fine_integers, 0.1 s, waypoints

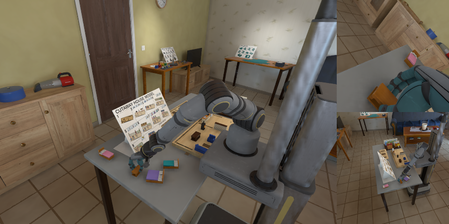R 442 298 10, 0 0 -100, 99 17 0, 23, tips 13 22 104, 20 58 105, 6 57 105. Base. Camera -20 712 637, 50 -73 -46, -82 -58 2
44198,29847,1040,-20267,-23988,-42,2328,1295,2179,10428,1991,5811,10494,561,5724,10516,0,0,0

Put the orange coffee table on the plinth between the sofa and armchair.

44237,29862,1997,-20314,-24037,98,828,1450,4020,9848,1887,4887,10266,461,4524,10116,15,16,0
